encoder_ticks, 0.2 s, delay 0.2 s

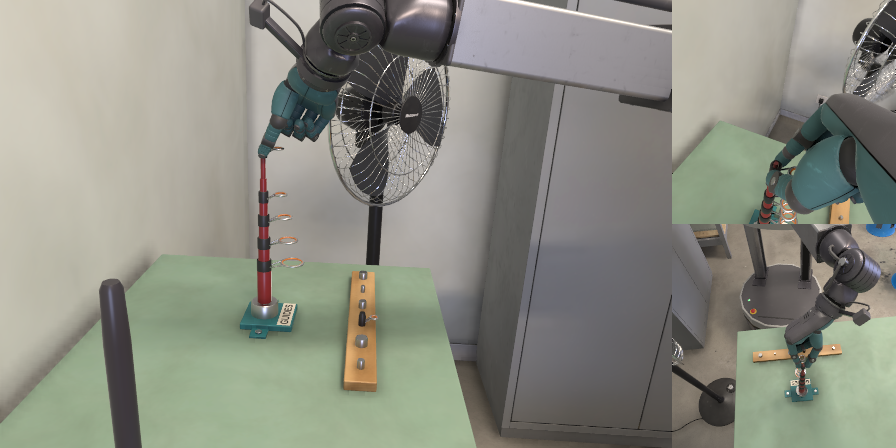R joints -25 97 252 -43 -81 113, 837 225 261, 47 10 -88, 21 -98 0, 0, tips 16 40 122, 16 61 122, 7 32 70, -8 29 64, -17 31 57. Torso joints 577. Camera 561 912 404, 24 -92 -32, -96 -26 3
1762,3155,252,1562,1121,3337,0,16,40,122,16,61,122,7,32,70,-8,29,64,-17,31,57,577

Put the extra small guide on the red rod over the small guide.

1762,3148,252,1562,1125,3341,0,18,56,115,18,46,118,7,32,70,-8,29,64,-16,30,58,577
